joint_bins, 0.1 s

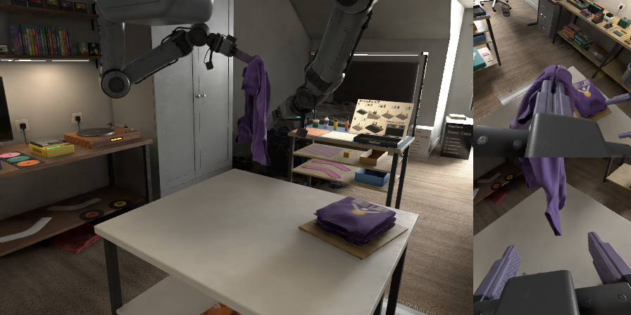R joints -42 70 -12 121 -10 6 32, 299 -248 369, 47 67 -57, 82 -57 0, 94. L joints -6 9 -24 135 -37 -54 28, 411 -31 572, 64 -64 -42, -70 -71 0, 5. Torso joints 785. Base. Camera -669 -774 577, 77 57 -29, 60 -80 1

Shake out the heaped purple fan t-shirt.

128 127 129 129 129 124 130 255 127 122 128 127 130 121 129 0 128 128 128 128
